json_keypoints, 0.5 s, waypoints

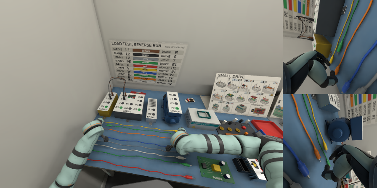R 349 -301 36, -13 -49 -86, 97 -24 -1, 10, tips 15 23 90, 15 55 92, 6 37 62. L 482 225 36, 12 49 -86, -97 23 0, 10, tips 15 -24 91, 14 -56 92, 5 -37 63. Base. Head -7 36. Camera 138 -13 601, 74 -10 -66, -12 -99 1
{"right": {"points": [364.3, -242.8, 139.3, 334.7, -297.7, 35.7, 363.8, -304.9, 35.5], "thumb": [14.7, 23.4, 90.3], "index": [14.7, 55.4, 91.7], "middle": [5.6, 36.6, 62.3]}, "left": {"points": [467.7, 165.8, 139.5, 467.0, 228.6, 36.1, 496.2, 221.6, 36.0], "thumb": [14.7, -23.7, 90.5], "index": [14.4, -55.8, 91.9], "middle": [4.8, -36.6, 62.6]}, "base": [0.0, 0.0, 0.000], "head": [-0.121, 0.620]}

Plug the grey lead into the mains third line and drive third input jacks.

{"right": {"points": [354.4, -239.6, 143.9, 325.6, -294.7, 40.2, 354.7, -302.0, 40.3], "thumb": [15.3, 23.1, 90.0], "index": [14.7, 56.1, 91.9], "middle": [5.6, 36.6, 62.4]}, "left": {"points": [457.6, 169.4, 143.5, 457.8, 231.9, 40.0, 486.9, 224.9, 40.2], "thumb": [14.7, -23.6, 90.5], "index": [14.3, -55.7, 91.9], "middle": [4.8, -36.6, 63.3]}, "base": [-64.5, 19.8, -0.011]}
